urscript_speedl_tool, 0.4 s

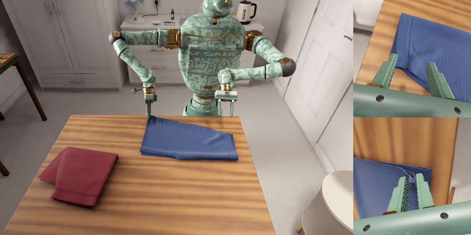R -158 821 1005, -2 87 -48, -16 48 87, 16. L 256 743 916, -5 65 -76, -100 -3 5, 50. Base. Camera 866, 0 64 77, 100 0 0

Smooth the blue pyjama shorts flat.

speedl(in_tool([0.000, 0.006, -0.026, -0.02, 0.00, 0.00]), a=5) # right
rq_move(175) # right
speedl(in_tool([0.000, 0.000, 0.000, 0.00, 0.00, 0.00]), a=5) # left
rq_move(140) # left
set_base([0.000, 0.000, 0.000])
